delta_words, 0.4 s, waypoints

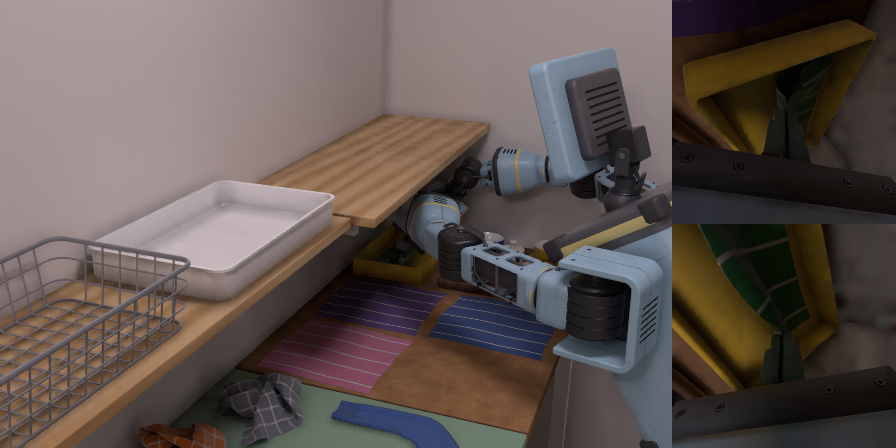R 253 775 2210, -47 83 30, -69 -56 46, 2. L 181 779 2031, -19 79 59, -66 -55 52, 2. Base. Camera 842, 0 33 94, 100 0 0

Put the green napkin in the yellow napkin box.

R right 20 down 15 near 8 tipnear 5 ccw 1 tipright 7 open 1 L right 22 down 14 near 9 tipnear 6 ccw 2 tipright 7 open 1 B500500500
